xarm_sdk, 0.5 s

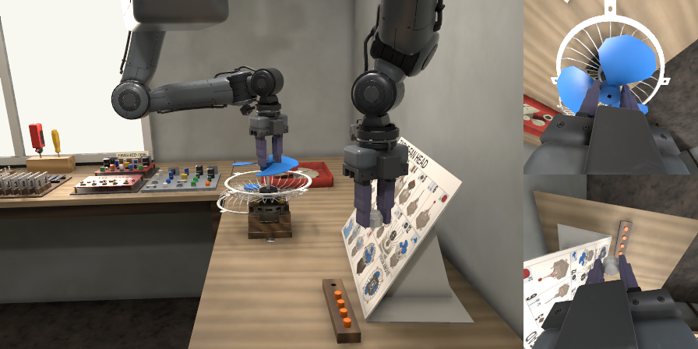R 250 -360 207, -1 0 -100, -100 2 1, 30. L 248 118 205, 0 1 -100, -97 -23 0, 38. Base. Camera -157 -940 473, 33 91 -26, 94 -35 -4
right.set_servo_cartesian([249.9, -360.0, 207.1, 179.7, 0.0, -91.1])
right.set_gripper_position(272)
left.set_servo_cartesian([248.0, 118.5, 205.4, -180.0, 0.3, -76.8])
left.set_gripper_position(348)
base.move(0.0, 0.0, 0.0)

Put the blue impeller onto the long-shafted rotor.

right.set_servo_cartesian([249.8, -360.0, 207.1, 179.7, 0.0, -91.1])
right.set_gripper_position(3)
left.set_servo_cartesian([247.9, 118.1, 193.3, -180.0, 0.4, -76.8])
left.set_gripper_position(262)
